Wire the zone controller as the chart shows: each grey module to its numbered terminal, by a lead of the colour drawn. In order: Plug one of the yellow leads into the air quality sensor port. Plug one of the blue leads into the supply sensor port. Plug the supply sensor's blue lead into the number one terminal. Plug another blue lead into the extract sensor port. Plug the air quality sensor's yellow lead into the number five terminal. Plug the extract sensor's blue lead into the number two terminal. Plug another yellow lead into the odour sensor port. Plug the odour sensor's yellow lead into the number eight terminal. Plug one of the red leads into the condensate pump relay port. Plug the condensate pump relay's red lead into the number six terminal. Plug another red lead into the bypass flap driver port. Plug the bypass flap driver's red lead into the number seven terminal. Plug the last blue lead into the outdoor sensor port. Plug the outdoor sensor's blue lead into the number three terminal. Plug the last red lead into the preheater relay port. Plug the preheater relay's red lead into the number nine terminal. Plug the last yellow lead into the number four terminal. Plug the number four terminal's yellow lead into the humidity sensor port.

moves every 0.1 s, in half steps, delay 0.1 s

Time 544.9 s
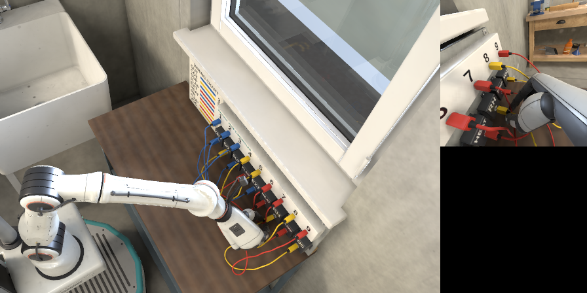C556 R554790374547575547552520417000t521549677i523579678m509561605r486558594l469555584e403716360

Ri500496500
Ri501496500
Ri501495500
Ri501495500
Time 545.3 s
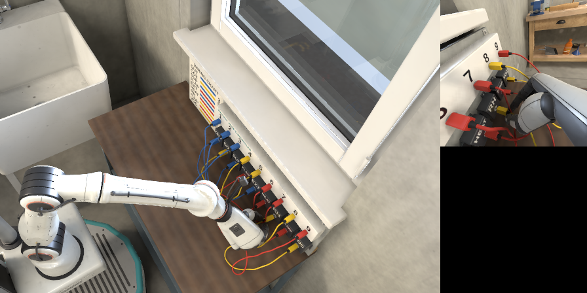C556 R554790373547575547552520417000t521548677i524576679m509561605r486558594l469555584e403716360

Ri501494499
R504496505t500506499m500500499r500500499
R511494511t500508498i500493498m500500496r500500496l501501497
R513496517t501510498i501494498m500499495l501501496
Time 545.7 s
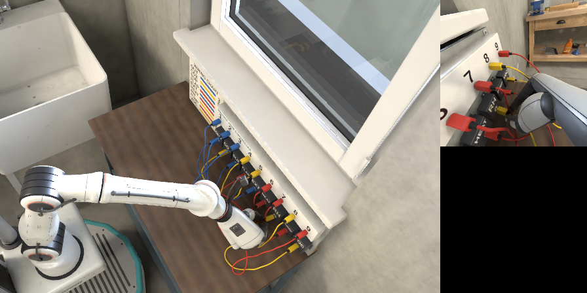C556 R555790374546575547552520417000t520549677i523573678m509562604r486558592l470556583e404717360

R513496518t502510498i501492498m500500495r500500496
R513496518t503510498i502489497m500500495r500500496l501501497
R510498515t503510498i502487496m500500496r500500496l501501497
R503496507501498497500t503511497i502485495m500500496r500501496l501501497
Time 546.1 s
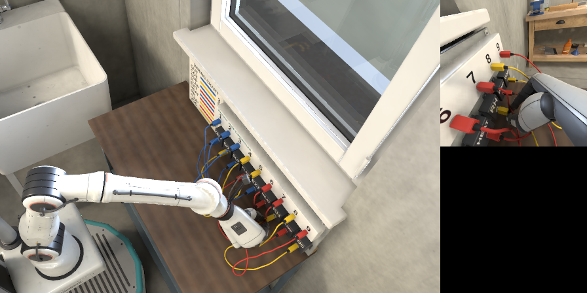C556 R555789374546575547551520416000t519552676i523576679m509561597r486558587l470557578e405717360

R499496498t503512497i503484495m500500496r500501496l500501497
R499496498m500500496r500501496l500501497
Ri503484495m500501496r499501496l500501497
Rt502513496m500501497l500501497
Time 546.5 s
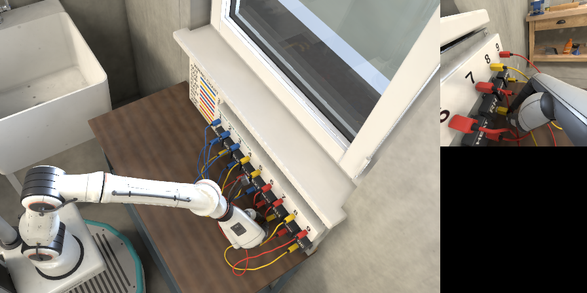C556 R555789374546575547552520417000t520552677i524575679m509562591r486559581l469559574e404717360

Rm500502498r499502498
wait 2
R498496501
Ri502485495m500500499r500501499
R498494501t502509497i501491497m500499503r500500502l501499502
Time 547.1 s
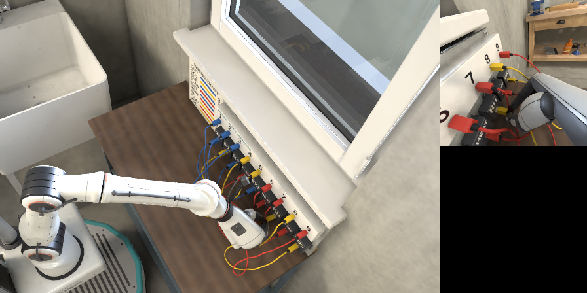C556 R555789374547575547552520417000t520552677i524575679m509564590r485561580l469559572e404717360

Rt501501499i498506501m500498510r500497508l501499505
Rt501496500i499504498m500500511r500498507l502496508
Ri498512500m500500509r500498510l501497509
Rt501496500i499513498m500500503
